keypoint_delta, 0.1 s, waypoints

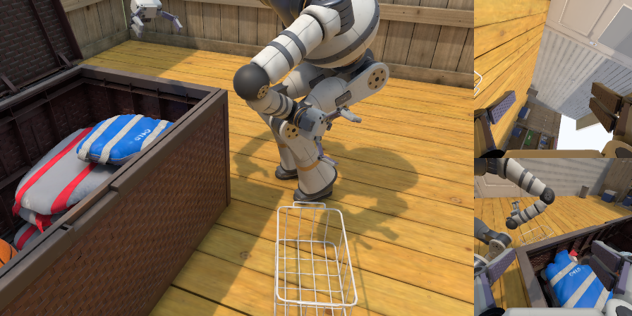R -235 350 1224, 48 43 -76, -80 -13 -58, 120. L 285 561 901, 60 4 -80, 34 -91 21, 120. Camera 1010, -1 56 83, 100 1 0

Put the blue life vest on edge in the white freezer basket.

R500500500501499500500500500 L369449501579641604488535520
